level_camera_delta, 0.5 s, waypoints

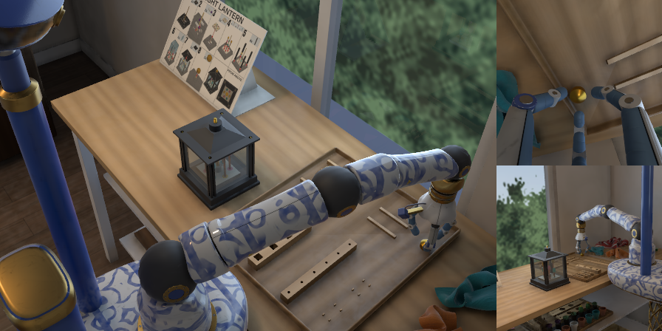R 435 1089 906, -1 100 1, 23 0 97, 43, tips 0 -29 146, 26 15 147, -26 15 147. Base. Camera 1135, 0 68 73, 100 0 0

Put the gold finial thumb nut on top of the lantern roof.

R501523501500501500499t500500500i500501500m500500500 B500500500
